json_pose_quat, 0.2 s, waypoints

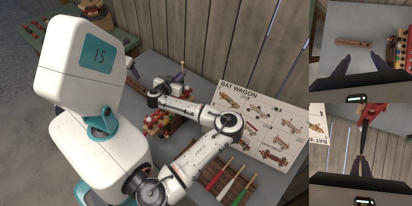R 547 74 313, 94 23 -26, -24 97 0, 9. L 424 332 242, 33 8 -94, 25 -97 0, 80. Base. Camera -34 -402 987, 41 50 -76, 71 -70 -9
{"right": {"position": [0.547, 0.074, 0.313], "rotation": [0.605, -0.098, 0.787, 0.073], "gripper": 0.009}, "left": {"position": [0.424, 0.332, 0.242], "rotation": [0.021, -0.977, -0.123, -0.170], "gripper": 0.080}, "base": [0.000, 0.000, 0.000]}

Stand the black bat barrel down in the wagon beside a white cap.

{"right": {"position": [0.548, 0.074, 0.303], "gripper": 0.000}, "left": {"position": [0.424, 0.332, 0.241]}}
